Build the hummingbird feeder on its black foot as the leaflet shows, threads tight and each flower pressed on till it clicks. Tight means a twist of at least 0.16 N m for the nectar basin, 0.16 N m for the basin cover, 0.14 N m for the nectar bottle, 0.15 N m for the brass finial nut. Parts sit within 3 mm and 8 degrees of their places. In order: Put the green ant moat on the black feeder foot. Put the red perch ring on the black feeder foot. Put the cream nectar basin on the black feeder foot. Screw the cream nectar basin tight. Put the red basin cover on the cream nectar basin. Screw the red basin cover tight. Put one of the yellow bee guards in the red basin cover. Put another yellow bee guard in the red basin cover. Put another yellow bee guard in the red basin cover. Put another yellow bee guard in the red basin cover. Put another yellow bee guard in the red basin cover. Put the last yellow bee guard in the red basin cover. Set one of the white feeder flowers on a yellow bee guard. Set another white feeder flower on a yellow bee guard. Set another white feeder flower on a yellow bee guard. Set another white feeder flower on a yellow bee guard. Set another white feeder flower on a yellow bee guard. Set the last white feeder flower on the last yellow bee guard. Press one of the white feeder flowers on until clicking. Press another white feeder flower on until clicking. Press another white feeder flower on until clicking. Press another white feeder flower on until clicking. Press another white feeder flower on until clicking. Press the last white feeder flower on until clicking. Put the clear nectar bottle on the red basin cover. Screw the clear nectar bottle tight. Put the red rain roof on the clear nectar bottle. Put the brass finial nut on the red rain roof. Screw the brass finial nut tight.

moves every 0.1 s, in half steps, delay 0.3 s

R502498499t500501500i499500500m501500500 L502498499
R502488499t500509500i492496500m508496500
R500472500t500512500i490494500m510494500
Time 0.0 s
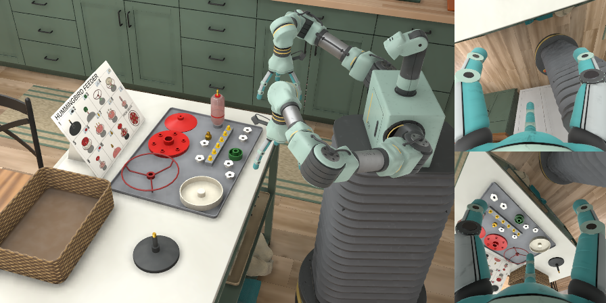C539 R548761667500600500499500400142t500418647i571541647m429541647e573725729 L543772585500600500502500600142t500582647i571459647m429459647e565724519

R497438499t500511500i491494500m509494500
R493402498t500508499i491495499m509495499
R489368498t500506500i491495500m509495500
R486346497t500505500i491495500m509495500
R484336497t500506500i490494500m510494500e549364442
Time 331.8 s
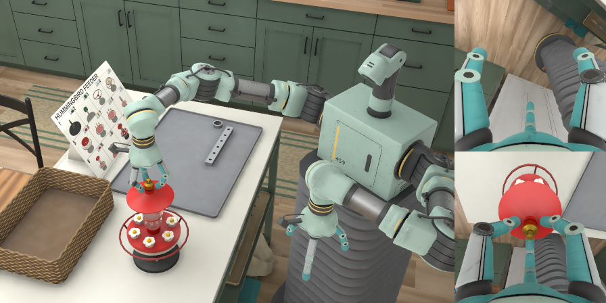C539 R445760539500600500553500585039t500472646i524514647m476513646e484710598 L556757475500600500435500576142t500582647i571459647m429459647e616710441

R503496501500358500500
R503496501498358501500
R505496502500358500500
R503498503500364500500
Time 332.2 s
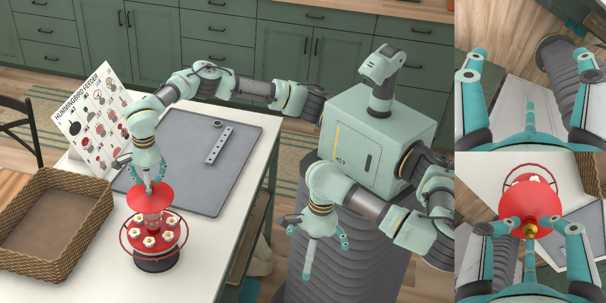C539 R445760539500600500476500597039t500472646i524514647m476513646e485708598 L556757475500600500435500576142t500582647i571459647m429459647e616710441

R503498503500402500500
R503498501500446500500
hold
hold
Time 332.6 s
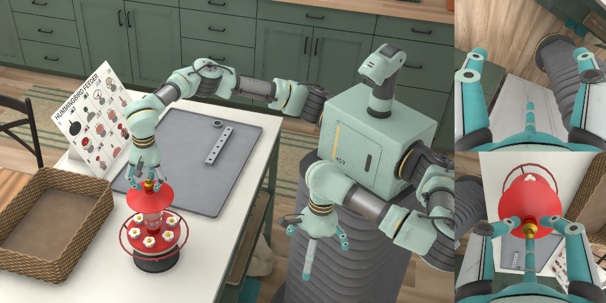C539 R445760539500600500413500550039t500472646i524514647m476513646e485706598 L556757475500600500435500576142t500582647i571459647m429459647e616710441

hold
hold
Rt500508500i493496500m507497500
Rt500512500i490494500m510495500
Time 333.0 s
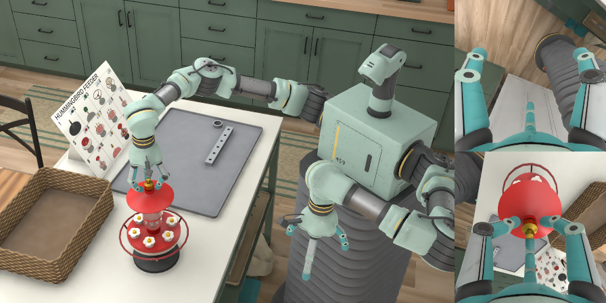C539 R445760539500600500404500528039t500472646i524514647m476513646e485706598 L556757475500600500435500576142t500582647i571459647m429459647e616710441

Rt500502500i498499499m501500500
Rt500506498i491495496m508495497
Rt500510495i487493493m512493494
Rt500513495i485491493m515491493
Rm513493494
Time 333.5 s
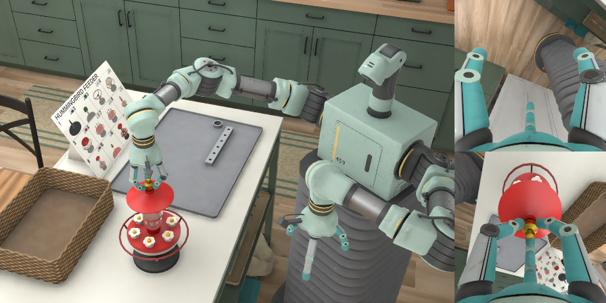C539 R445760539500600500404500528025t500479647i517510646m482510646e485706598 L556757475500600500435500576142t500582647i571459647m429459647e616710441

hold
R504496501500524500500t500511495i486492493
R504498501500568500500e495518491
R503500501500610500500t500512495i485492492m513493493
R503500501500634500500i485491492m514492493
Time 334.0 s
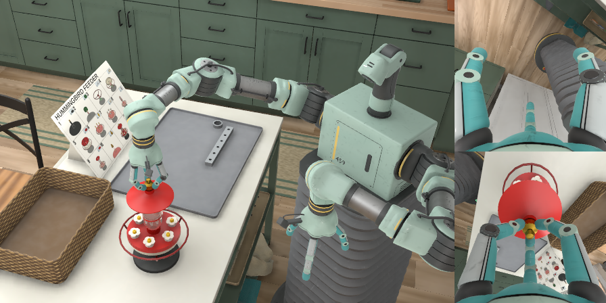C539 R445760539500600500404500529020t500481646i515509645m485508645e485706598 L556757475500600500435500576142t500582647i571459647m429459647e616710441

R503500501500642500500t500513494i484491491m515492492
R503498501500646500500t500514493i483490490m516491491
R503498501501646502500
R503498501501646502500
